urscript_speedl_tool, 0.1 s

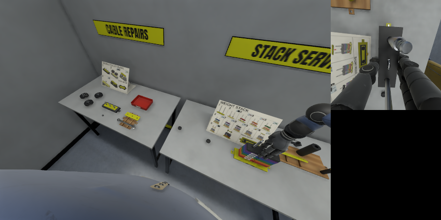R 637 712 279, 0 100 -1, -44 -1 -90, 49, tips 0 -29 190, 15 42 192, -15 42 192. Base. Camera 885, -1 75 66, 100 1 0

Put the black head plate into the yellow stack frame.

speedl(in_tool([0.000, 0.000, 0.000, 0.00, 0.00, 0.00]), a=5)
rq_move(198)
set_thumb([0.000, 0.000, 0.000])
set_index([0.000, 0.000, 0.000])
set_middle([0.000, 0.000, 0.000])
set_base([0.000, 0.000, 0.00])
